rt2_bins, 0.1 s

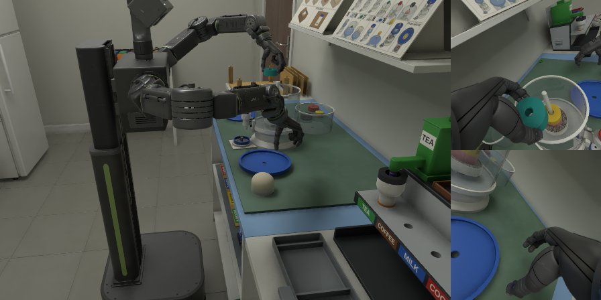R 503 -256 131, 0 0 -100, 95 32 0, 64, tips 13 1 105, 20 78 105, 5 77 105, -9 34 55, -18 33 50. L 533 97 296, -18 -27 -95, -85 53 1, 49, tips 12 -7 104, 20 -69 105, 5 -69 105, -9 -36 47, -18 -35 43. Base. Camera 173 -1239 603, 12 89 -43, 99 -13 -1

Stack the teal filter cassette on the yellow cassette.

0 128 128 128 128 128 128 52 128 128 128 128 128 128 128 128 128 128 128 128 128 128 128 130 119 127 128 128 129 146 128 128 128 128 128 128 128 128 128 128 128 128 128 128 128 128 128 128
